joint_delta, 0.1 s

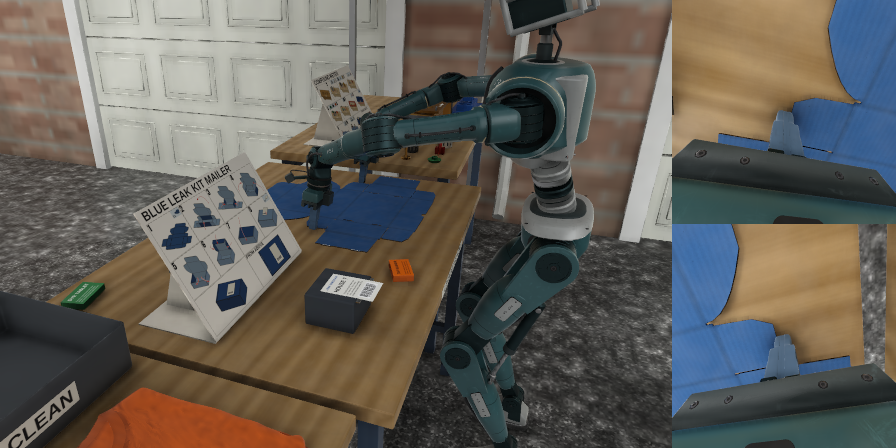R joints 80 32 -104 68 83 -63 40, 582 -225 13, 14 -2 -99, -1 -100 2, 0. L joints 84 26 -112 66 88 -61 45, 584 190 13, 14 3 -99, 2 -100 -3, 0. Torso joints 402. Base. Camera -22 1469 666, 35 -84 -42, -92 -38 -1

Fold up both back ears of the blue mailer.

R498496503501504506499500 L496504518511514519488501 B500500500
